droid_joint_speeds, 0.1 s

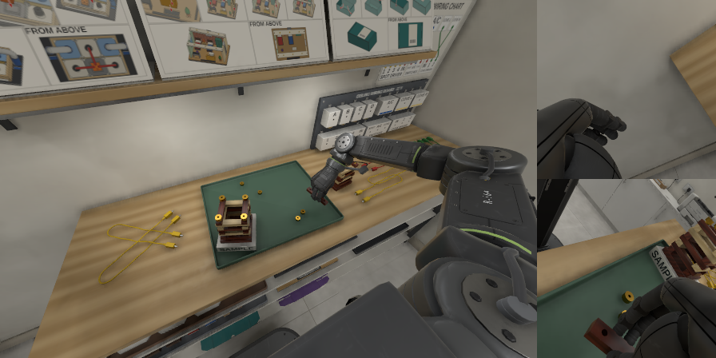R joints 87 74 -106 84 129 -76 -104, 430 -385 61, 1 0 -100, -21 98 0, 11, tips 13 27 104, 19 51 105, 5 51 104, -8 33 49, -18 33 44. L joints 34 117 -47 113 90 -39 28, 401 519 204, 0 0 -100, -97 -26 0, 81, tips 13 10 103, 18 -89 104, 3 -90 105, -11 -90 102, -24 -88 86. Torso joints 707. Base. Head -25 44. Camera 126 -35 561, 65 -30 -69, -42 -91 0

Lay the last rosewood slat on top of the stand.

[0.23, -0.31, 0.18, 0.04, 0.03, -0.04, 0.66, 1.00, 0.000, 0.000, 0.000, 0.000, 0.000, 0.000, 0.000, 0.000, 0.000, 0.000, 0.000, 0.000, 0.000, 0.000, 0.000, 0.00, 0.01, 0.00, 0.01, 0.00, 0.00, 0.00, 0.00, 0.000, 0.000, 0.000, 0.000, 0.000, 0.000, 0.000, 0.000, 0.000, 0.000, 0.000, 0.000, 0.000, 0.000, 0.000, 0.000, 0.000, 0.000, 0.00, 0.00, 0.00]
